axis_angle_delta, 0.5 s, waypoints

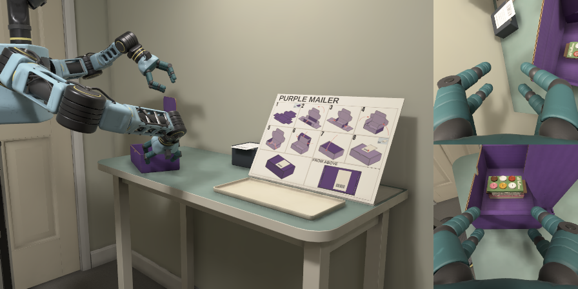R 461 -83 862, -6 83 -56, 100 7 0, 70, tips 19 -43 131, 19 43 131, -19 43 131, -19 -43 131. L 532 133 1100, 65 -28 -70, -75 -17 -63, 40, tips 19 28 131, 19 -28 131, -19 -28 131, -19 28 131. Base. Camera 266 -1377 1126, 29 94 -17, 96 -29 0

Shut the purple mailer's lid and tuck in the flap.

right position: 0.0 0.0 -1.0; rotation: -1.00 0.00 -0.09 1.1; gripper: 7.4; thumb: -0.2 -0.2 0.0; index: 0.0 0.4 0.0; middle: 0.0 0.0 0.0; ring: 0.0 0.0 0.0
left position: 1.1 -5.7 0.4; rotation: 0.75 -0.54 0.39 22.7; gripper: 4.0; thumb: 0.0 0.0 0.0; index: 0.0 0.0 0.0; middle: 0.0 0.0 0.0; ring: 0.0 0.0 0.0
base: 0.0 0.0 0.0
